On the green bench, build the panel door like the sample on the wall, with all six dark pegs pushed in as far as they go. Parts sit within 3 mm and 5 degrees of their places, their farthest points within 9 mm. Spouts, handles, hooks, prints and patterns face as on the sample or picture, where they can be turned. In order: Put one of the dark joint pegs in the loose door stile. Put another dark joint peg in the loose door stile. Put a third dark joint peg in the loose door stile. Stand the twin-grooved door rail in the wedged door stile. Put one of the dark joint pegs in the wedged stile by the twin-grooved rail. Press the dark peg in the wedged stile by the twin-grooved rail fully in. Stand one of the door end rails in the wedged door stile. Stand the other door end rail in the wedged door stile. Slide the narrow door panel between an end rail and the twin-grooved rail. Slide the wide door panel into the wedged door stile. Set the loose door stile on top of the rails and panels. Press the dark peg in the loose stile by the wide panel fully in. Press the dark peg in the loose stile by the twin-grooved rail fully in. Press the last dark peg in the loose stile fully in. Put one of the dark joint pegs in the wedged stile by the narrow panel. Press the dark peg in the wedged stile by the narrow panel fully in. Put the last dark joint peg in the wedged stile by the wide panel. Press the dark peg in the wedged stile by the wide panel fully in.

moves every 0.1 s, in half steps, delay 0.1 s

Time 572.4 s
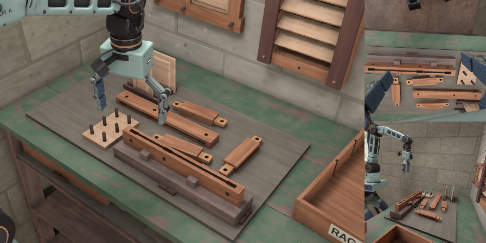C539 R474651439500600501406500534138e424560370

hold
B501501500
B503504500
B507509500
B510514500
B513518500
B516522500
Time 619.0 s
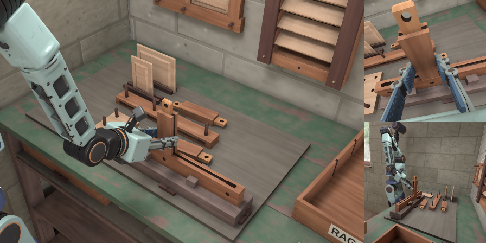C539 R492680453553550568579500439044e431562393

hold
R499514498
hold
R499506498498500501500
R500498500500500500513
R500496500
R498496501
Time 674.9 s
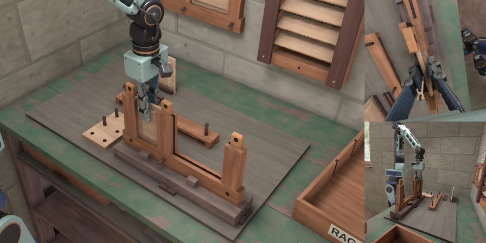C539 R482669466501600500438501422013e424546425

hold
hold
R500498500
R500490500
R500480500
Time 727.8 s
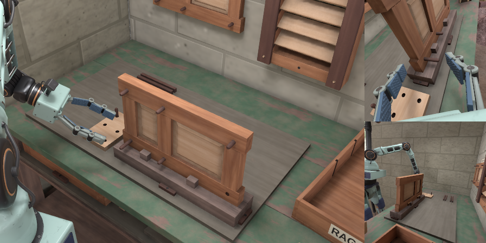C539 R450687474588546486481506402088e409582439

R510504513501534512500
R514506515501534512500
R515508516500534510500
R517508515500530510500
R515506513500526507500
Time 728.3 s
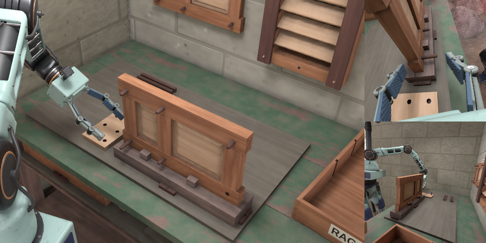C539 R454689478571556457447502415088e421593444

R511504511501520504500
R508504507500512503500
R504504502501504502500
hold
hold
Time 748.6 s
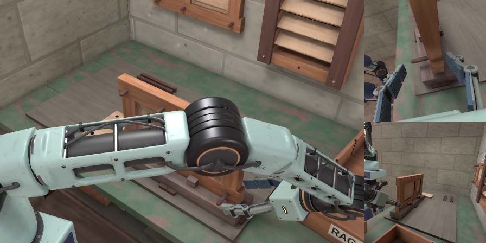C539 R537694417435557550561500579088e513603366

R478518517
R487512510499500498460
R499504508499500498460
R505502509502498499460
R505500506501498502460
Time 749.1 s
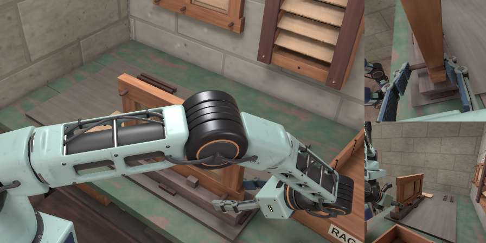C539 R533698421436558551561499579063e513602367

R501500504500498500460
R501500504500498500460
R501500504500498500460
hold
hold
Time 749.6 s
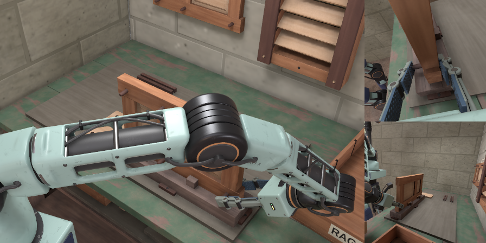C539 R534698422436558550561499579052e513603368

R500500503502498499515
hold
hold
R500500500500500500500
R502500499
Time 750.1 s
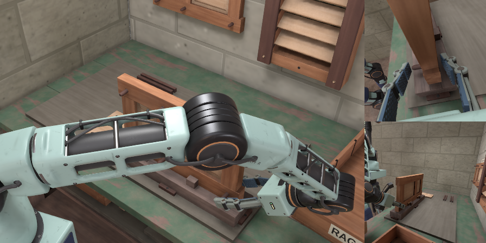C539 R534698423436558550561498580067e513603368

R506496495
R513490490
R524480482
R532472473
R538462468
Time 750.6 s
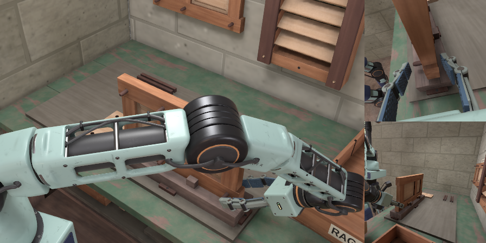C539 R539693419436558550561498580067e514604366

R543454467
R538444471
R532440476
R524440482
R517446487
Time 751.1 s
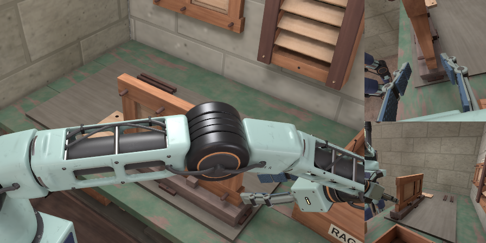C539 R549678411436558550561498579067e514604363

R514460492
R506474495
R503488498
hold
hold
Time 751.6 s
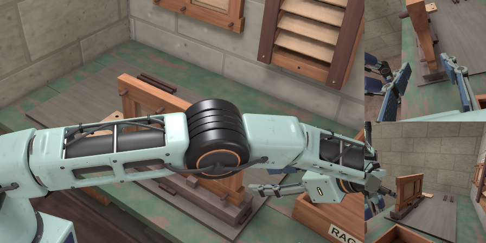C539 R551672410436558550561498579067e514603363

R498500501
hold
hold
hold
hold
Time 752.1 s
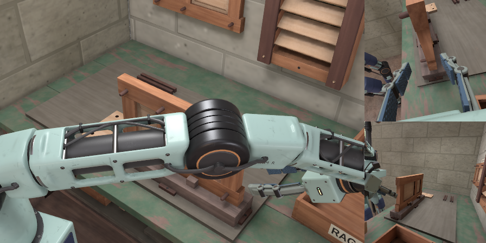C539 R551672410436558550561498579067e514603363

hold
hold
hold
hold
hold
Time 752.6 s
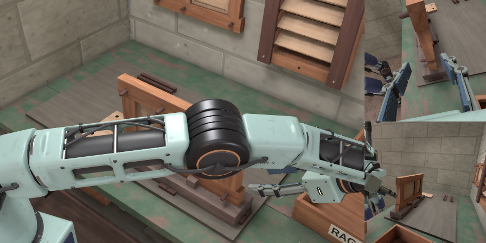C539 R551672410436558550561498579067e514603363

done
